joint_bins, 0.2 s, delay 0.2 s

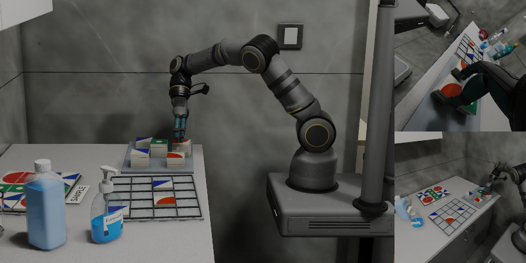R joints 7 32 -38 85 48 95 -134, 433 -147 981, 0 0 -100, 12 99 0, 59, tips 13 3 105, 18 75 105, 3 75 105. Torso joints 519. Base. Camera 416 1590 1490, -2 -96 -27, -100 2 1

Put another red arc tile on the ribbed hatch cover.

129 129 128 128 128 127 127 189 128 128 128 128 128 128 128 128 128 128 128 128 128
